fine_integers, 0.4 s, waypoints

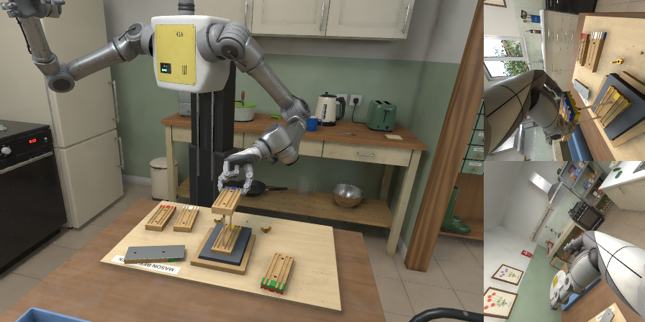R 556 -81 1474, 5 100 -3, 98 -6 -18, 104, tips 9 -10 133, 25 112 135, 7 113 135, -11 113 131. L 330 440 965, 71 27 -64, -36 93 -1, 35, tips 13 -14 134, 17 -82 135, 7 -48 68, -11 -47 60. Camera 1005 912 1370, -78 -51 -35, -56 83 4
55567,-8130,147441,-13485,-10641,-10979,10370,876,-994,13308,2490,11222,13493,654,11266,13535,-1139,11305,13136,33002,44015,96529,-4220,22385,1868,3490,1262,-1416,13383,1723,-8212,13542,672,-4838,6766,-1064,-4685,6026

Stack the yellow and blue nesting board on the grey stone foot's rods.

55575,-8142,147438,-13478,-10645,-10989,10370,877,-993,13308,2491,11221,13493,655,11266,13535,-1140,11305,13136,33008,44016,95378,-4238,22365,1825,1980,1562,-3914,12983,1933,-5773,12980,671,-4789,6806,-1062,-4616,6060
